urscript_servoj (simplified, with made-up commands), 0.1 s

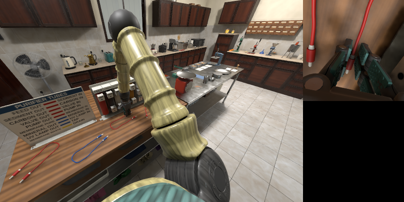R joints 132 17 -16 104 5 -22 73, 694 -493 19, 7 -1 -100, 98 -19 7, 17. Torso joints 654. Base. Head -54 36. Camera 102 -71 675, 48 -65 -59, -81 -59 0
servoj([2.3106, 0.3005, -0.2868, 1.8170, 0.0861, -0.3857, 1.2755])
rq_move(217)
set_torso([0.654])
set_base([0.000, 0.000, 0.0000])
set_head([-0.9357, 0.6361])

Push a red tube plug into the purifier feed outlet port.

servoj([2.3097, 0.3005, -0.2867, 1.8160, 0.0860, -0.3853, 1.2754])
rq_move(255)
set_base([0.000, 0.000, -0.0005])
